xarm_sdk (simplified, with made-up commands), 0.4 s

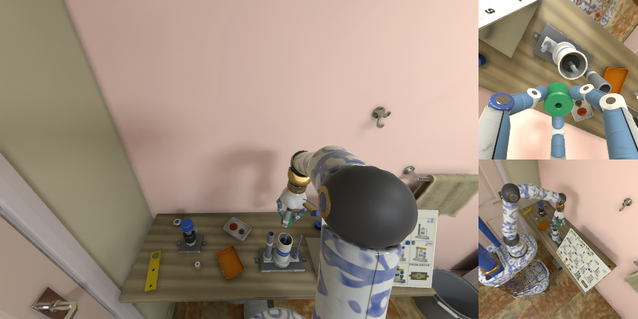R 461 -39 219, -2 5 -100, -3 100 5, 33, tips 0 -24 147, 21 12 146, -23 13 146. Base. Camera 28 149 775, 83 -1 -55, -2 -100 0
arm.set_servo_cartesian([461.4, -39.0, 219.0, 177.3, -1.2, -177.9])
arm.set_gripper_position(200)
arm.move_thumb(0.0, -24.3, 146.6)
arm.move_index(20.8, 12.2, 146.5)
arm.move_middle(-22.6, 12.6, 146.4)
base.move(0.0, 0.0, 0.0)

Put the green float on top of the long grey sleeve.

arm.set_servo_cartesian([419.2, -87.2, 216.9, 177.7, -1.6, -179.8])
arm.set_gripper_position(111)
arm.move_thumb(0.0, -11.3, 141.3)
arm.move_index(5.0, 4.0, 138.6)
arm.move_middle(-5.2, 3.4, 138.2)
